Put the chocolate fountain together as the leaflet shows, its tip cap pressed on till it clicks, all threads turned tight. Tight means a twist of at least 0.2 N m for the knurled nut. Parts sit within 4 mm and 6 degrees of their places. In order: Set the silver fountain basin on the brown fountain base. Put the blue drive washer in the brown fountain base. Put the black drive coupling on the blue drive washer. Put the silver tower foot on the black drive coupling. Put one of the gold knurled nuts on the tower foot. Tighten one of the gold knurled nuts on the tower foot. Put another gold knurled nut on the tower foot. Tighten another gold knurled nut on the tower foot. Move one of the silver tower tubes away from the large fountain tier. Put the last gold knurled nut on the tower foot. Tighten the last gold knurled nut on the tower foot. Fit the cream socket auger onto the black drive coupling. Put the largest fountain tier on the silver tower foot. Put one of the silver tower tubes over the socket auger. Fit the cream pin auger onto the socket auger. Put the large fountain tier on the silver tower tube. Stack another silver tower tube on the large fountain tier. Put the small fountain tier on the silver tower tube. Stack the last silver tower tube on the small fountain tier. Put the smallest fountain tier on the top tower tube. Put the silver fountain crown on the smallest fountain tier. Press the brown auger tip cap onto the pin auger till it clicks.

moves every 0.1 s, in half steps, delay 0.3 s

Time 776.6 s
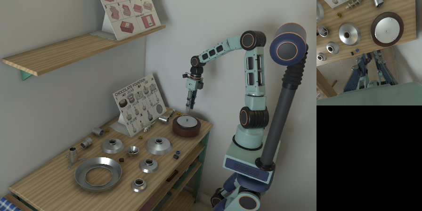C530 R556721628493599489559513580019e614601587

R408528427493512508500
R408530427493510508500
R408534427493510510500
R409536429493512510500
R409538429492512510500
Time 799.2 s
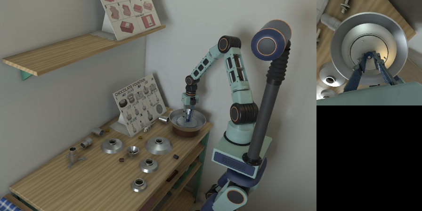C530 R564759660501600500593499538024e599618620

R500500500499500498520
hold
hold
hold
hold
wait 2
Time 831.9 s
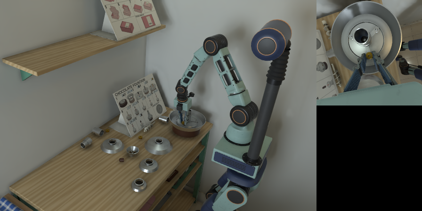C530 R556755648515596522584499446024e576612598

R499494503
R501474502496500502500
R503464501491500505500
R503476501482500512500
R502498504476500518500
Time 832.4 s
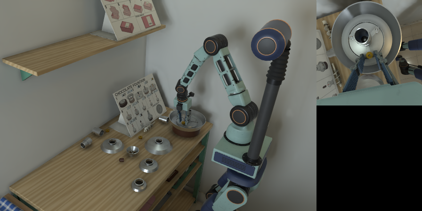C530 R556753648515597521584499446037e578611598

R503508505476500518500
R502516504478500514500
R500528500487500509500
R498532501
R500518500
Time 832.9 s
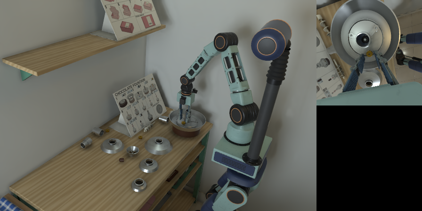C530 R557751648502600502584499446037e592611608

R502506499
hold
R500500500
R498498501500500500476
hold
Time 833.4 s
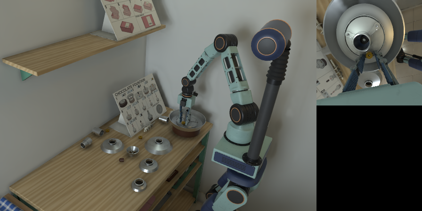C530 R557755648500600500584500446037e591613611

R500500500
hold
hold
hold
R500500500500514500500
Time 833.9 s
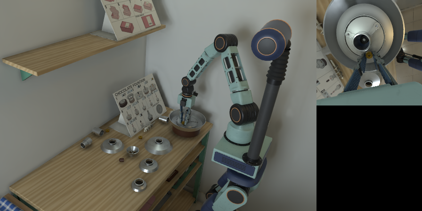C530 R557755648500600500584500446024e591613611

R500500500500558500500
R501500502500588500500
R501500502500570500500
R500500500500536500500
R500500500500514500500
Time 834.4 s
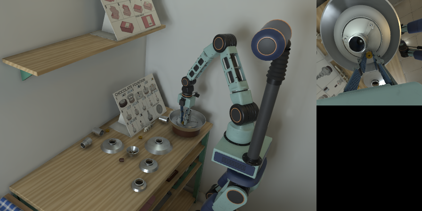C530 R557755648500600500559500419023e588613609

hold
hold
R500500500500500500510
hold
hold
hold
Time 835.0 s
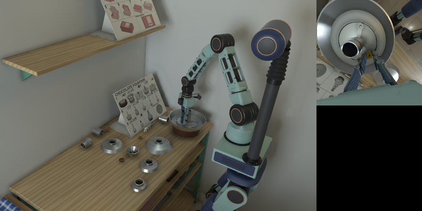C530 R557755648500600500544500410023e587613608

R500498500500484500500e512498505
R502490499500442500500
R502484499500404500500
R497482495502390499500
R493486492502390499500
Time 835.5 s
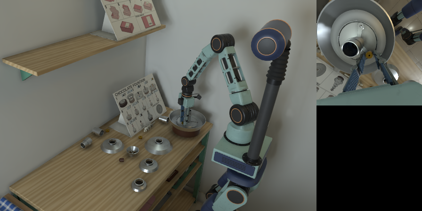C530 R557755648500600500548500412034e587613608

R493494492499386498500e533502519
R496500493499388498500e534508525
R498500496500390500500
R499500498500390500500
R500502500499388498500
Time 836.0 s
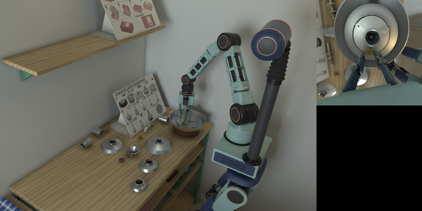C530 R556751647500600501600500493034e596612611

R500502500499390498500
R500500500500388500500e538516527
R502500499500388500500
R502500499499388498500
R500502500499388498500
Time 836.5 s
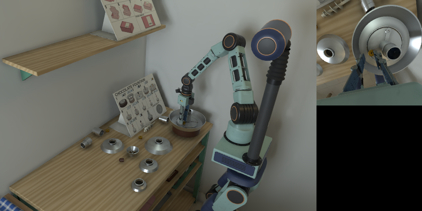C530 R555752646500600500546500589034e606615619

R503500505500388500500e540526528
R505502509500390500500
R507508508500388500500
R504514507500386500500
R503518505500388500500e532542533
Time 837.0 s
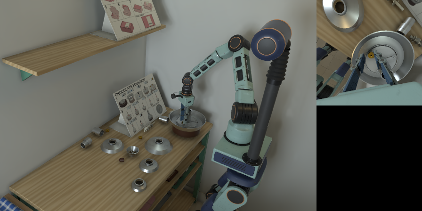C530 R556751647500600500445500584034e616621626

R501516502500404500500e525538530
R500510500500444500500e513522516
Re502506504
R502500499500498500500
R502500499
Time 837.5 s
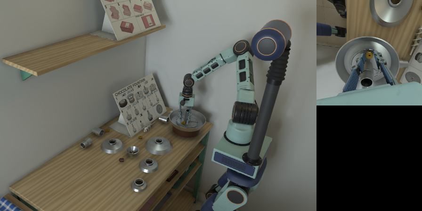C530 R557755648500600500400500507034e623629632

hold
R500500500500500500479
R500500500
hold
hold
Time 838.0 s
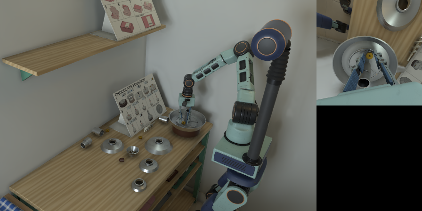C530 R557755648500600500400500499034e624630633

hold
hold
R500500500500516500500
R500500500500560500500
R502500499500600500500
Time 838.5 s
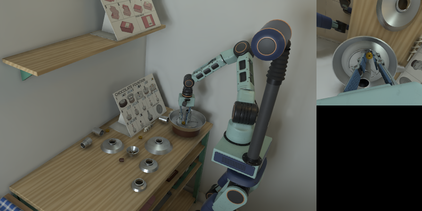C530 R557755648500600500400500499024e624630633

R502500499500618500500e468472479
R502500499500618500500
R502500499500618500500
R502500499500618500500
R502500499500618500500e464478476
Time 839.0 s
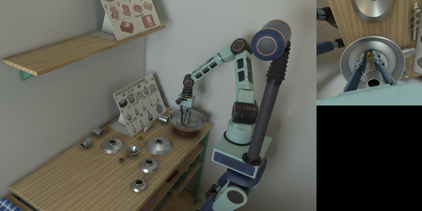C530 R557755648500600500426500567024e616624628

R502500499500618500500
R504500498500618500500
R504500498500618500500
R504500498500618500500e464486476
R501500497499620498500
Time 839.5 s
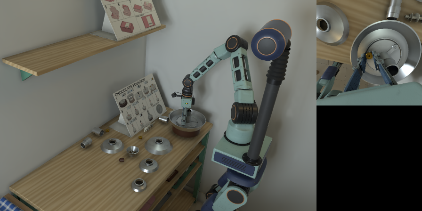C530 R557755648500600500517500599024e609619623

R501500497498620501500
R501500497498618501500
R501500497500618500500
R501500497500618500500e470494478
R501500497501618502500
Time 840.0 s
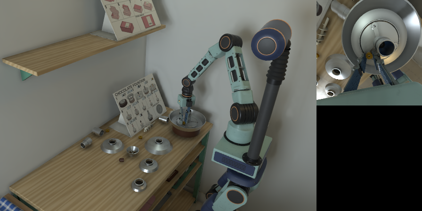C530 R557755649500600500599500517024e596614615

R499500498501612502500
R499500498501590502500
R499500498501564502500
R499500498501532502500
hold
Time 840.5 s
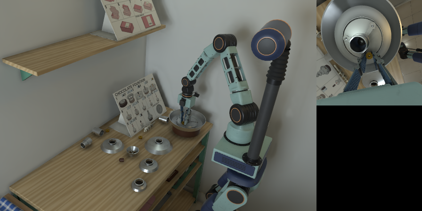C530 R557756648501600500569500427024e589613610

R497500499500500500500
hold
hold
R499500498501498502510
R499500498501498502509
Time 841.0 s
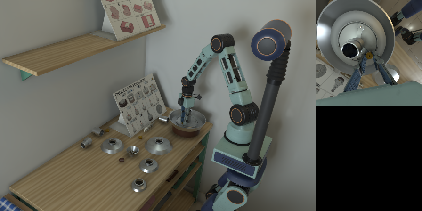C530 R557756648501600500544500410024e586613608

hold
hold
R500498500500486500500
R500490500500444500500
R499482498499406498500
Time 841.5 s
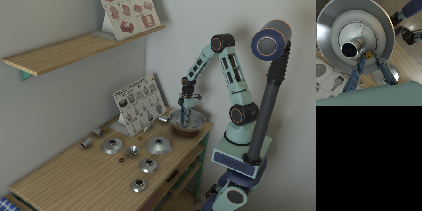C530 R557756648500600501544501410033e587613608

R498482496499388498500e539494513
R494488494500388500500e538498516
R495494491500390500500e532502517
R495498491500386500500e531504519
R497500495499386498500e530508522
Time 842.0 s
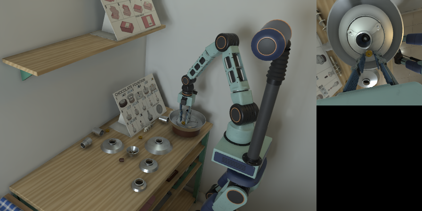C530 R556752647500600500596500470033e594612610

R500500500499390498500
R500502500500386500500
R500502500500386500500
R500500500500388500500e535516527
R500500500500388500500
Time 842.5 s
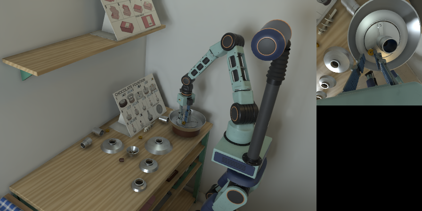C530 R556752646500600500572500570033e603614616

R502500499500390500500
R500502500500386500500e536522528
R502502504501388497500
R505502509501388497500e539528529
R505506509500388500500
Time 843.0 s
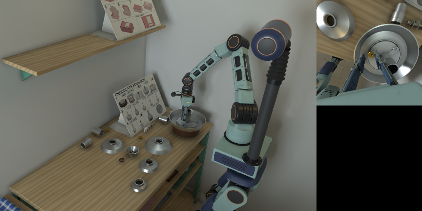C530 R556752646500600500484500599033e610617621

R507512508498388501500
R503518505500386500500
R501518502500402500500e523536526
R500512500500444500500e513522516
Re505506504
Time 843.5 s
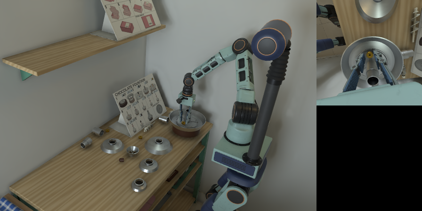C530 R557754648500600500403500524033e622627631

R499500498
hold
hold
R500500500500500500479
hold
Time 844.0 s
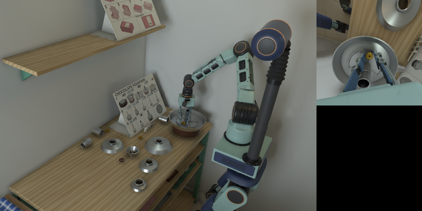C530 R557756648500600500400500499033e623630633

hold
hold
hold
hold
R500500500500502500500
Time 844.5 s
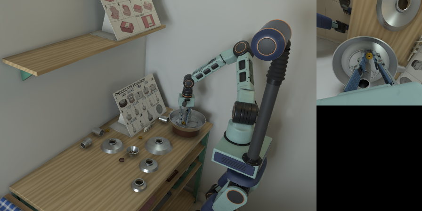C530 R557756648500600500400500499024e623630633

R500500500500536500500
R502500499500584500500
R503500501500612500500e471472480
R503500501500616500500
R503500501500620500500
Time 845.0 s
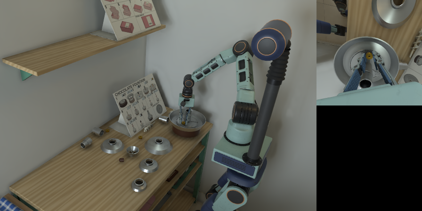C530 R557756648500600500402500519024e622629632

R503500501500620500500e466474475
R503500501500618500500
R504500498500620500500
R504500498500618500500
R504500498499618498500e464482476
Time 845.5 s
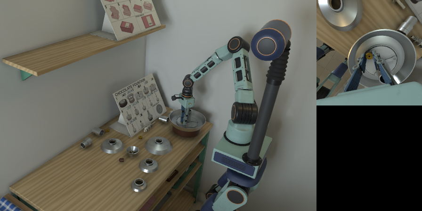C530 R556756648499600500484500599024e611621625

R504498498499616498500
R504498498500620500500
R503498496500618500500
R503498496498620501500e468490479
R501498497498620501500
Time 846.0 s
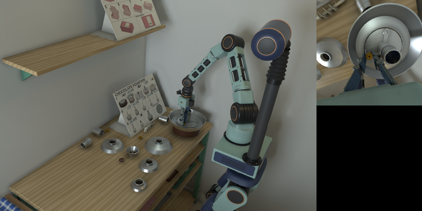C530 R557756649500600501581500558024e601616618

R501498497498620501500
R501498497499618503500
R501498497501618502500
R498498496501598502500e476496481
R499498498501576502500
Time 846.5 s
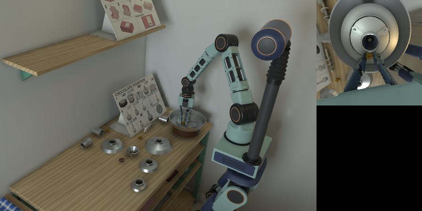C530 R557756649500600500587500452024e591613612

R499498498501544502500
hold
hold
R497498499500500500510
R497498499500500500509
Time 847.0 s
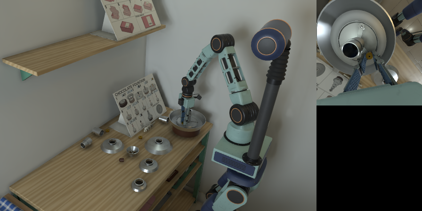C530 R557756648500600500546500411024e587613609

hold
hold
R502500499501498502500
R502494499500466500500
R500486500500420500500
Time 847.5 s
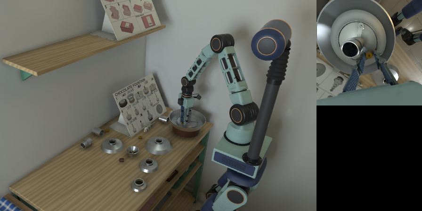C530 R557756648500600500546500411033e586613608

R498484496500394500500
R496484493500388500500
R495490491502390499500e534500513
R496496493502390499500
R497500495499390498500
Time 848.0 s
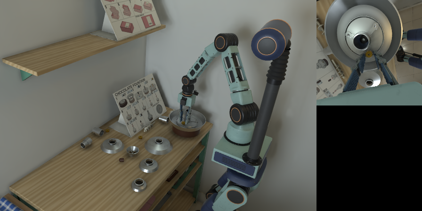C530 R557753648500600500589500454033e591612609

R498500496499388498500
R499502498499388498500
R500502500500390500500e536514528
R500500500500388500500
R502500499499388498500
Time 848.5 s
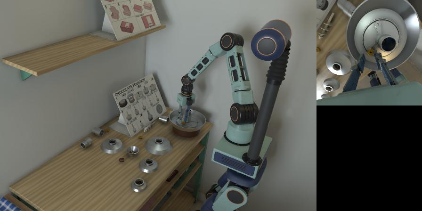C530 R556752646500600500578499563033e601613615

R500500500499388498500
R498502501500388500500e538522527
R502502504500388500500
R505500504500388500500
R505504509500388500500
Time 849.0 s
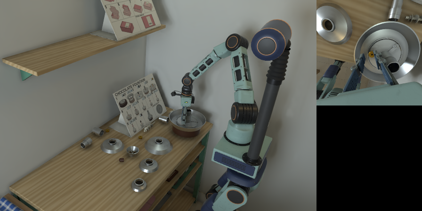C530 R556752646500600500484500599033e611618622

R505510509500388500500e538536532
R504516507500388500500e534540534
R502520504500388500500e529540532
R500514500502424499500e516528521
R500506500502468499500e507512508
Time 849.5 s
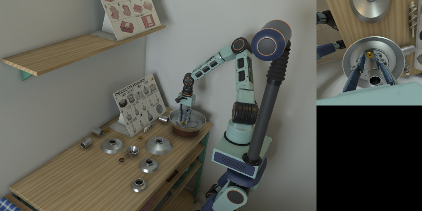C530 R557753648500600500410500543033e619624628

hold
hold
R500500500500500500479
hold
hold
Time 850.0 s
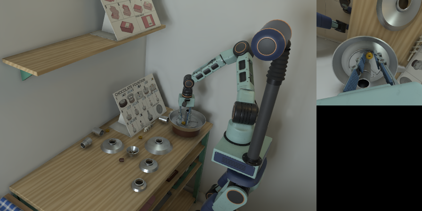C530 R557756648500600501400500499033e623630633

R502500499
hold
hold
R502500499500502500500
R502500499500536500500
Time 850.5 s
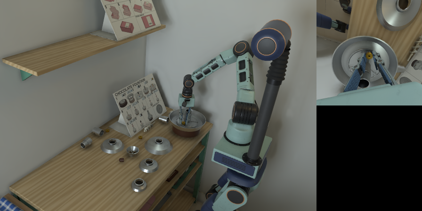C530 R557756648500600501400500499024e623630633

R502500499498584501500
R502500499498612501500
R502500499500618500500e467472477
R502500499500620500500
R502500499500620500500
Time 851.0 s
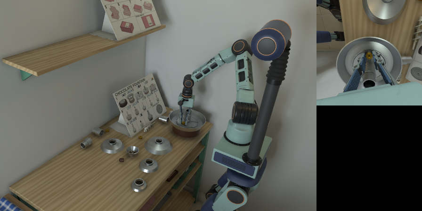C530 R557756648500600500413500549024e619626630

R502500499500620500500
R502500499500620500500e463476474
R502500499500620500500
R502500499500620500500
R502500499500620500500
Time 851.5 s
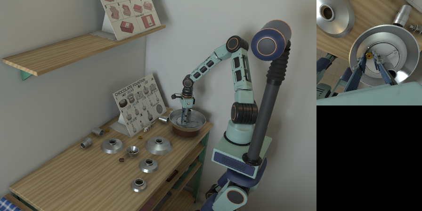C530 R557756648500600500505500600024e609619623

R502500499500620500500e467486477
R502500499498620501500
R502500499498618501500
R501500497498620501500
R501500497500618500500
